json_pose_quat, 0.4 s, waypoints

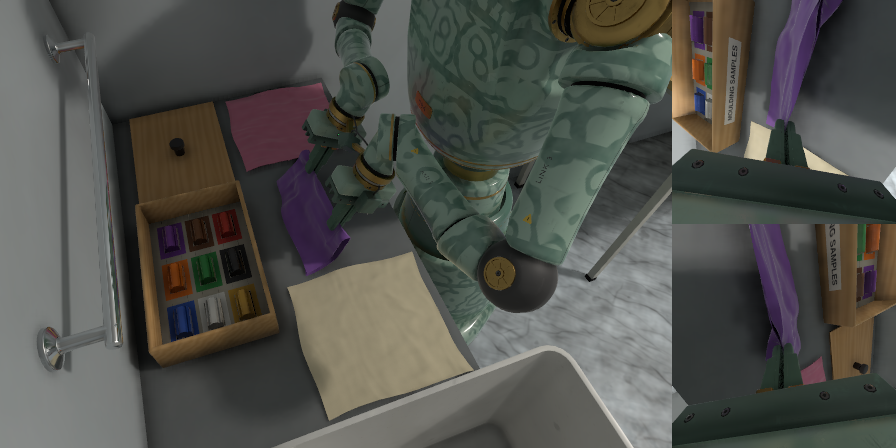R 352 -55 74, 50 -2 -87, 87 -3 50, 3. L 359 95 75, 49 -2 -87, -87 3 -49, 2. Base. Camera 540 583 782, -21 -55 -81, -94 35 -1
{"right": {"position": [0.352, -0.055, 0.074], "rotation": [0.186, 0.694, 0.673, 0.179], "gripper": 0.003}, "left": {"position": [0.359, 0.095, 0.075], "rotation": [0.175, -0.671, 0.696, -0.186], "gripper": 0.002}, "base": [0.000, 0.000, 0.000]}

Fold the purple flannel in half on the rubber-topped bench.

{"right": {"position": [0.324, -0.054, 0.051], "rotation": [0.184, 0.697, 0.671, 0.172], "gripper": 0.002}, "left": {"position": [0.331, 0.100, 0.052], "rotation": [0.178, -0.670, 0.698, -0.180], "gripper": 0.000}}
